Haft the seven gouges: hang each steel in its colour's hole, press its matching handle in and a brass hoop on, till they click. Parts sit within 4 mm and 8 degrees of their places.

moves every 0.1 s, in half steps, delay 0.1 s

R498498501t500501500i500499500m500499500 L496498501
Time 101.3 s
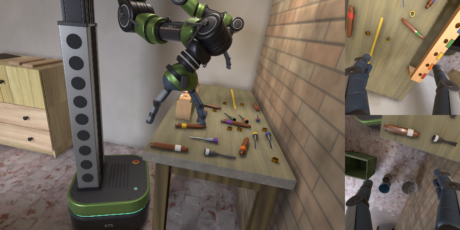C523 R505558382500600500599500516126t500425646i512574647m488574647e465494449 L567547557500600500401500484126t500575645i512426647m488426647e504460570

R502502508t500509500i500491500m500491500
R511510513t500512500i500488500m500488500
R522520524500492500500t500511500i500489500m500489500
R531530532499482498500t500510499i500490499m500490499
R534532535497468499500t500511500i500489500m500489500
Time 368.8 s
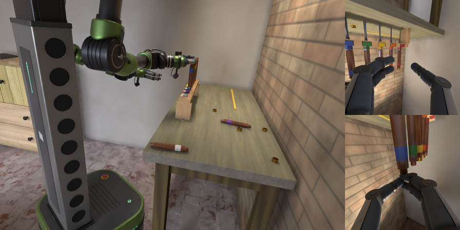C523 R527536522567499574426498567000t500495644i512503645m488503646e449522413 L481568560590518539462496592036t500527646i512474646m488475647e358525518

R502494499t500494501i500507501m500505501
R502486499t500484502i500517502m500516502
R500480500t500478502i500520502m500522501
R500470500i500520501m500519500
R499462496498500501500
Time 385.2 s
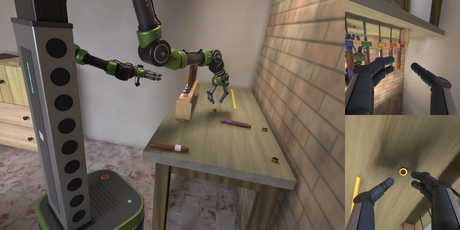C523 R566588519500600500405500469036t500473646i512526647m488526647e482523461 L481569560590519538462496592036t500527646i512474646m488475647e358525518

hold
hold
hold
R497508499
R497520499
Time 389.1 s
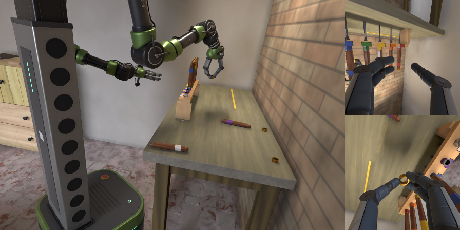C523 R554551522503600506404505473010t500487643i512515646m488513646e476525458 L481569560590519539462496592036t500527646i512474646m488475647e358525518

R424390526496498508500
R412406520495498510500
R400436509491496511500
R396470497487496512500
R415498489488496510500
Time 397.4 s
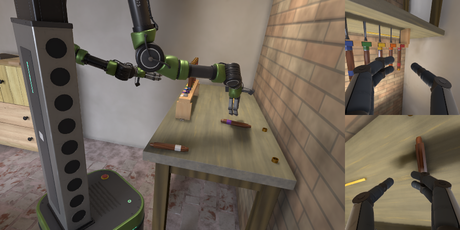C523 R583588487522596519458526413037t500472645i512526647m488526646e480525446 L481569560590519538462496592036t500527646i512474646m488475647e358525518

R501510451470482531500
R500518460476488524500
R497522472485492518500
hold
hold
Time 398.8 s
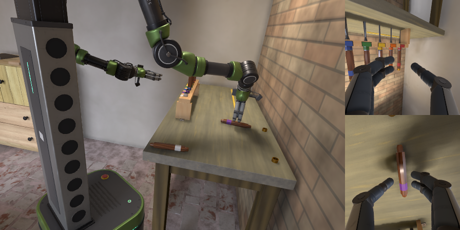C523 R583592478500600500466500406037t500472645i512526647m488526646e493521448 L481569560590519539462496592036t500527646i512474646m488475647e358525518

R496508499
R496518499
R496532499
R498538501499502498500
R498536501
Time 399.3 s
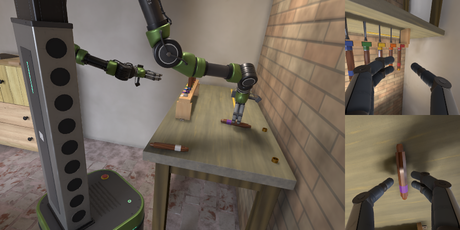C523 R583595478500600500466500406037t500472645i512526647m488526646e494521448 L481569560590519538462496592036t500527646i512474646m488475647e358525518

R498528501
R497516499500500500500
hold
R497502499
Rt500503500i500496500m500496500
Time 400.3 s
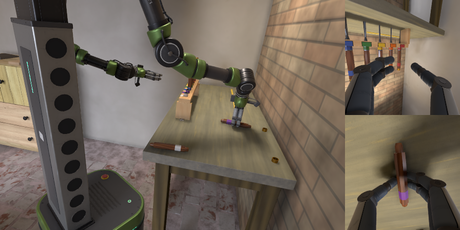C523 R583600478500600500466500406019t500481645i512518646m488517646e495520448 L481569560590519538462496592036t500527646i512474646m488475647e358525518

Rt500526487i500479491m500479491
Rt500525487i500478491m500478491
hold
hold
R498484501
R496466501
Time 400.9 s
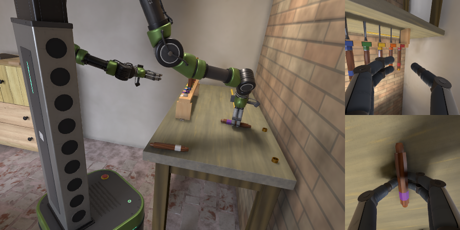C523 R583600478500600500466500406015t500484643i512516645m488516645e495520448 L481569560590519538462496592036t500527646i512474646m488475647e358525518

R486444509508504504500
R470430518514508510500
R451432530524514517500
R436442542530518522500t500524489
R427450547536520526500
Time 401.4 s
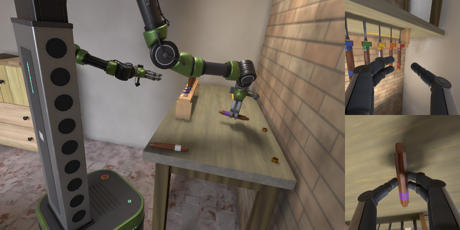C523 R579589481495600508461505408015t500484643i512516645m488516645e491522447 L481569560590519539462496592036t500527646i512474646m488475647e358525518

R425454549538520528500
R425454547539520530500
R427454547537518530500
R428452544538518532500t500523489i500480491m500480491
R430452543538516532500
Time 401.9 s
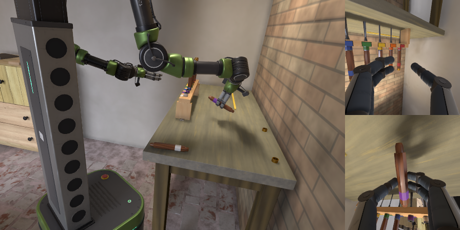C523 R564580491479592534447518417015t500484644i512516645m488516646e482525445 L481569560590519538462496592036t500527646i512474646m488475647e358525518

R433452540536516535500
R435452540536514535500
R436450537534514535500
R438450535535514537500t500522490i500480492
R439450532533512538500
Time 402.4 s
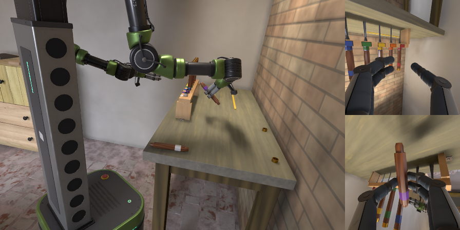C523 R550570500464574558433523429015t500484644i512516645m488516645e474527444 L481569560590519538462496592036t500527646i512474646m488475647e358525518

R441450532533510538500
R445450530533510538500
R448450529534508540500
R450452527532508540500
R450454522532506542500
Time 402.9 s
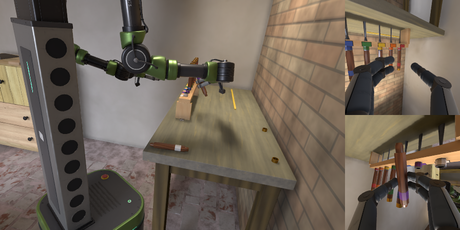C523 R539560506453547574423519439015t500484644i512516646m488516645e467527443 L481569560590519538462496592036t500527646i512474646m488475647e358525518

R449458516530506541500
R449464512530504543500
R449470506530504541500
R453478503528502541500
R460490500524502534500
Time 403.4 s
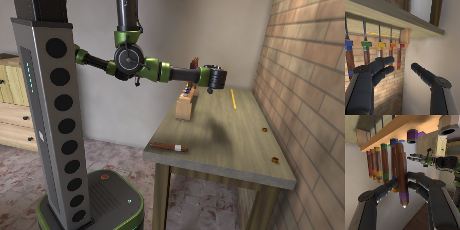C523 R529552510446517583417507445015t500484644i512516646m488516645e461528442 L481569560590519538462496592036t500527646i512474646m488475647e358525518

R470502499519502526500
R480506498511502515500
hold
hold
R497500499t500521491
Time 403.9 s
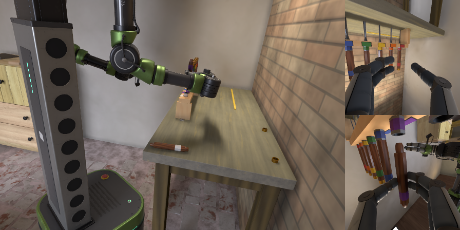C523 R525552510446500584416500446015t500484644i512516646m488516645e458528442 L481569560590519538462496592036t500527646i512474646m488475647e358525518

hold
hold
hold
R499504496i500481492m500481492
R499510496497498499500
R499518496t500521491
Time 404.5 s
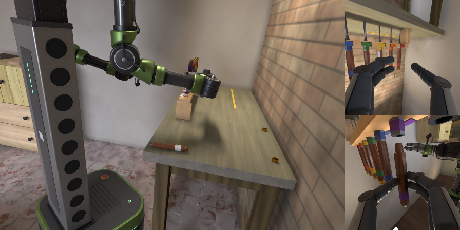C523 R525552509446500584416500446015t500484644i512516646m488516645e458528442 L481569560590519538462496592036t500527646i512474646m488475647e358525518

R499520496t500523489i500480491m500479491
R499524498t500525488i500478490m500478490
R499524498t500525487
R497526499
R497526499
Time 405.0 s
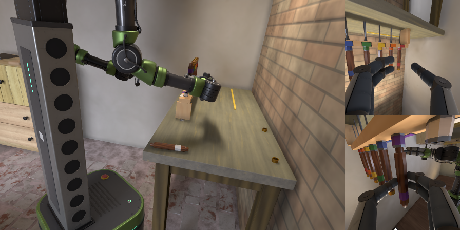C523 R525557509445501584416500445015t500484644i512516646m488515645e459528442 L481569560590519538462496592036t500527646i512474646m488475647e358525518

R497524499
R497524499
hold
Rt500526486m500479491
hold
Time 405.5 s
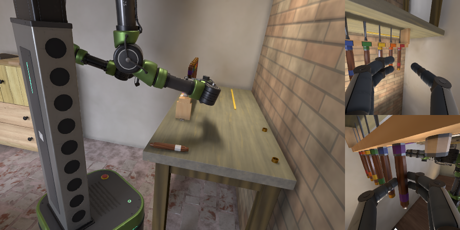C523 R525559509446501584416500446014t500484644i512516646m488516645e461528442 L481569560590519539462496592036t500527646i512474646m488475647e358525518

hold
R497512499
hold
R497504499
R497490499
R497484499
R497484499
hold
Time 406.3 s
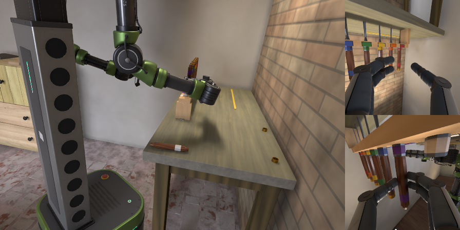C523 R525559509445501584416500445014t500484643i512516646m488516646e460528442 L481569560590519538462496592036t500527646i512474646m488475647e358526518

hold
R497496499
hold
R500500500t500520490i500484493m500483493
R497508499t500507497i500494498m500494498
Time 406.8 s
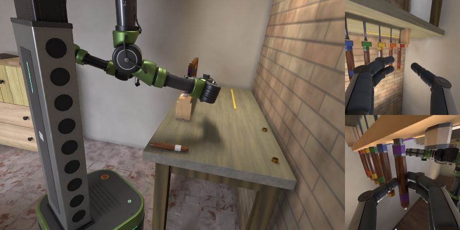C523 R525558509446501584416500446014t500484643i512516646m488516646e460528442 L481569560590519538462496592036t500527646i512474646m488475647e358525518

R497514499t500499500i500501500m500501500
R497512499t500498500i500502500m500502500
Rt500497500i500503500m500503500
Rt500497500i500504500m500504500
R501500496t500493501i500507500m500507500
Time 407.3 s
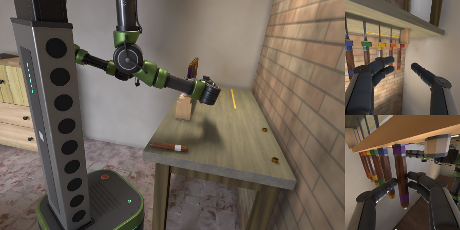C523 R525560509446501584416500446021t500481644i512519646m488519646e460528442 L481569560590519538462496592036t500527646i512474646m488475647e358525518

R505496490
R512494479500502500500t500495501
R523496467499508498500i500502501m500502501
R535500457499516496500
R543508457498528494500t500499501
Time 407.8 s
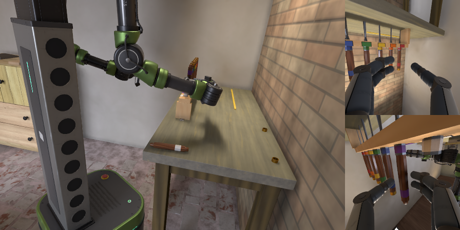C523 R527559506447502585415500447034t500474645i512525646m488525646e461528442 L481569560590519538462496592036t500527646i512474646m488475647e358525518

R547516462498538492500
R545522465495546491500
R543526465493548492500
R541528464491550492500
R540528462491548492500
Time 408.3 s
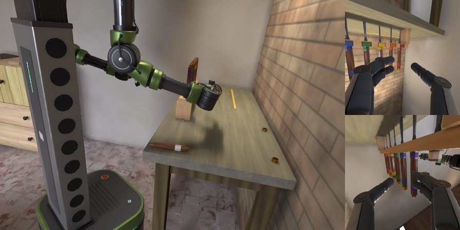C523 R537563498472506596404504472036t500473646i512526647m488526647e457528442 L481569560590519538462496592036t500527646i512474646m488475647e358525518

R541528458489550493500
R540528456489548493500
R539528452488550495500
R534530449488548495500
R533530445487550498500
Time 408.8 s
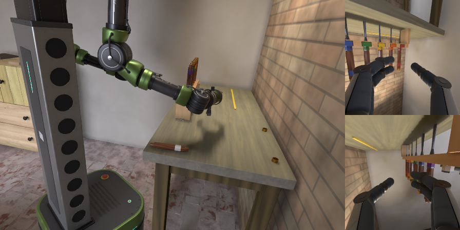C523 R547569490506514599400507505036t500473646i512526647m488526647e449527443 L481569560590519538462496592036t500527646i512474646m488475647e358525518

R530532442485548499500
R529532440484548501500
R526534437482548504500
R525532433483548505500
R523532428483548505500
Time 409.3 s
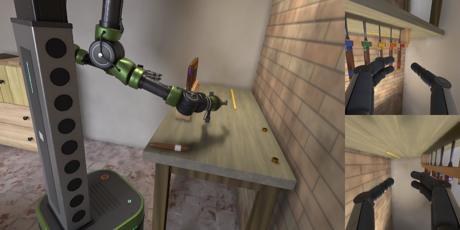C523 R553575480534523591406509533036t500473646i512526647m488526647e441526445 L481569560590519538462496592036t500527646i512474646m488475647e358525518

R524530423482546508500
R523530419482546510500
R522528417481546512500
R519530414481546512500
R516528411481546514500
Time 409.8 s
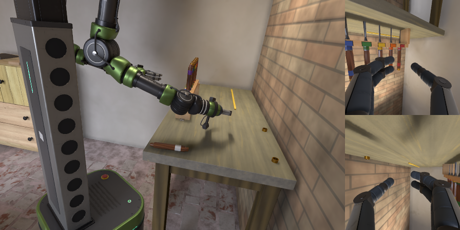C523 R559582462561537570422510562036t500473646i512526647m488526647e436525446 L481569560590519538462496592036t500527646i512474646m488475647e358525518

R513526410483544518500
R508524407483544520500
R502522407484542522500
R493520406485542524500
R485518408488542527500
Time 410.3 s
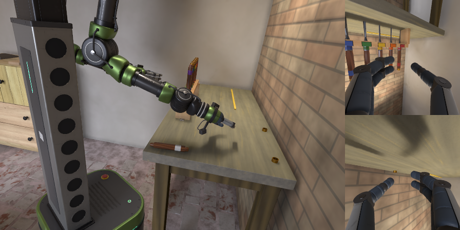C523 R562588446572551547440511579036t500473646i512526647m488526647e434525446 L481569560590519538462496592036t500527646i512474646m488475647e358525518

R476516411489540531500
R469514415491538532500
R460512420492536534500
R453510425494536535500
R443506434496534539500
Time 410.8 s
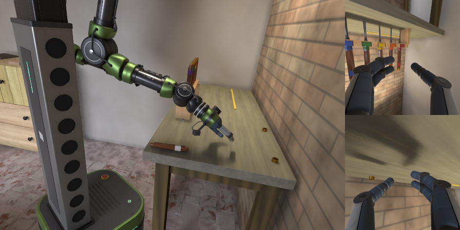C523 R557592426568570521464507593036t500473646i512526647m488526647e433524448 L481569560590519538462496592036t500527646i512474646m488475647e358525518

R437502440498532540500
R427496448501530542500
R419492457503528541500
R409490466505526542500
R403490472508524544500
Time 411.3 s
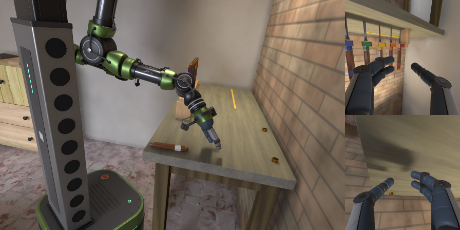C523 R543592415550586508484500599036t500473646i512526647m488526647e432524449 L481569560590519538462496592036t500527646i512474646m488475647e358525518

R395488479508522544500
R390486485508520546500
R384484493510520545500
R382482498512520544500
R384486506511518543500
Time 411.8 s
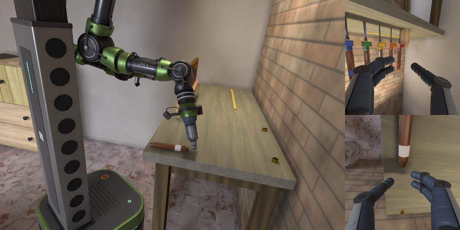C523 R521590411523597508500492600036t500473646i512526647m488526647e428522453 L481569560590519539462496592036t500527646i512474646m488475647e358525518

R394492511512516538500
R420506513510512530500
R447516511507508521500
R473518507504504511500
hold
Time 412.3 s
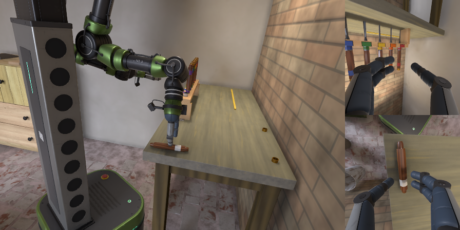C523 R503590413503599513511487598036t500473646i512526647m488526647e426521456 L481569560590519538462496592036t500527646i512474646m488475647e358525518

hold
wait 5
R502500499
hold
hold
hold
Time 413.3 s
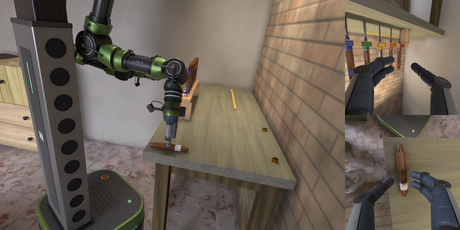C523 R503592413502599514512486598036t500473646i512526647m488526647e426521456 L481569560590519538462496592036t500527646i512474646m488475647e358525518

R500510500
R499520503
R499534503
R499540504500502500500
R499538504
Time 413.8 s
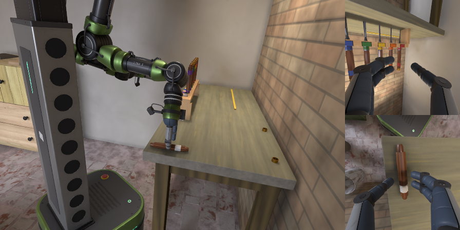C523 R503595414501599514512486598036t500473646i512526647m488526647e426521456 L481569560590519538462496592036t500527646i512474646m488475647e358525518

R501530504
R501518502
hold
Rt500508500i500491500m500491500
Rt500503499i500497499m500497499
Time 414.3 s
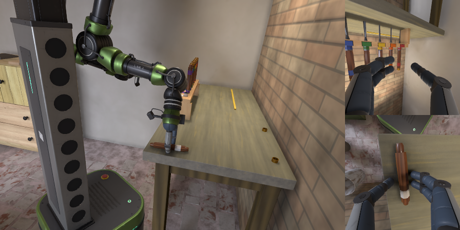C523 R503599414502599513513487598034t500474645i512525647m488525647e427521455 L481569560590519538462496592036t500527646i512474646m488475647e358525518

Rt500513496i500489497m500489497
Rt500523490i500482493m500482493
R499504503t500528487i500477491m500477491
R498502501502500499500
Ri500479492m500479492
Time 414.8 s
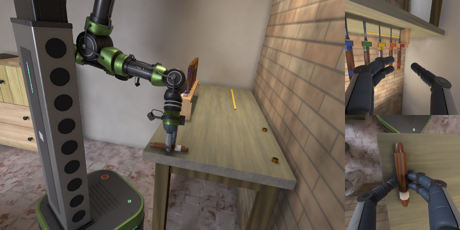C523 R503600414502599513513487598015t500485642i512516645m488516645e427521455 L481569560590519539462496592036t500527646i512474646m488475647e358525518

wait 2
R500500500t500512495i500489496m500489496
Rt500501500i500500499m500500499
R498498501492500501500t500499500i500501500m500501500
R499500503484500503500i500501500m500501500
R499500503478500503500
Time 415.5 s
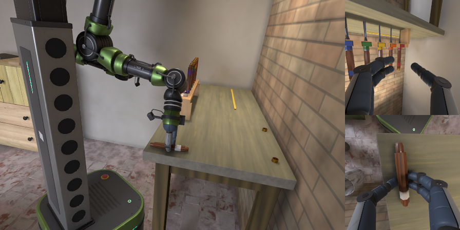C523 R503600414502599512513488598018t500483643i512518645m488518645e427521455 L481569560590519538462496592036t500527646i512474646m488475647e358525518

R501502502482500502500t500499501i500499500m500499500
R500502500488500502500t500511497i500490497m500490497
R500500500t500522490i500481493m500481493
Rt500525487i500479491m500479491
Ri500479491m500479491
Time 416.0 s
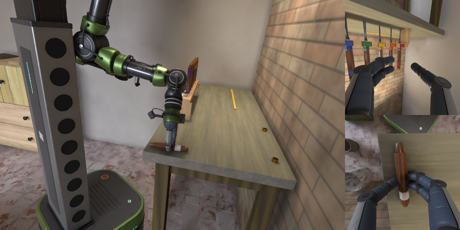C523 R503600414500600502513498599015t500485643i512517645m488517645e425521451 L481569560590519538462496592036t500527646i512474646m488475647e358525518

R500500500
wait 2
R508488498
R522474495
R547454497499500496500
R571444505498498494500
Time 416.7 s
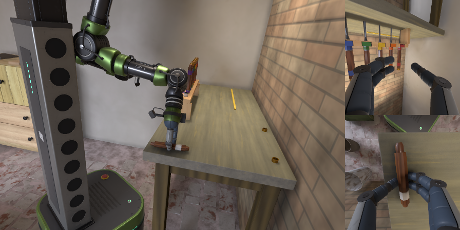C523 R504599414500600502513498599015t500485642i512517645m488517645e425521450 L481569560590519538462496592036t500527646i512474646m488475647e358525518

R595448522498498488500
R610460542498496482500
R613472565498496475500
R608476583497494470500
R596476597493492464500
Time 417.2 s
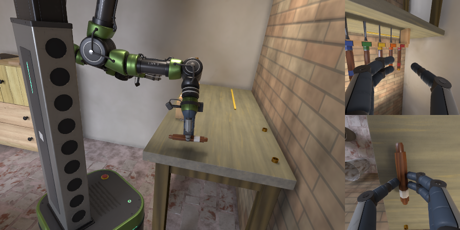C523 R520590418507600501512498599014t500485642i512517645m488517645e434524444 L481569560590519538462496592036t500527646i512474646m488475647e358525518

R580472607492490461500
R562468610490488457500
R548464611491486452500
R532460605493486452500
R519460599497486451500
